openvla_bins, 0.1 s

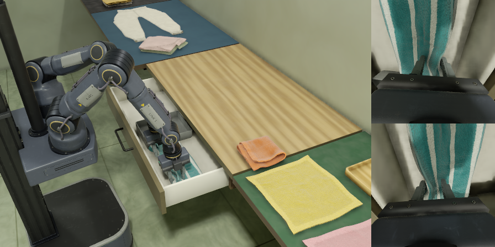R -34 210 1414, 10 79 60, 92 -31 25, 40. L -102 121 1541, 10 79 60, -91 31 -25, 40. Base. Camera 1032, -4 -81 -59

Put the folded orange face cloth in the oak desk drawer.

128 128 128 128 128 128 92 128 128 128 128 128 128 94 128 128 128
